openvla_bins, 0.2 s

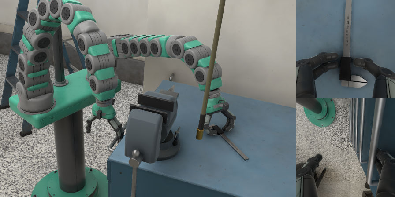R -179 144 1412, -6 86 51, 94 22 -25, 125, tips 0 -68 145, 12 74 144, -12 74 144. L 281 135 1355, 24 96 17, -91 28 -31, 32, tips 0 25 129, 12 -24 130, -12 -24 130. Camera 917, 6 -85 -52

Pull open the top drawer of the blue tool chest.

113 125 132 128 128 128 218 128 128 128 128 127 129 128 127 129 127 128 127 128 128 128 52 128 127 129 128 131 128 128 131 128
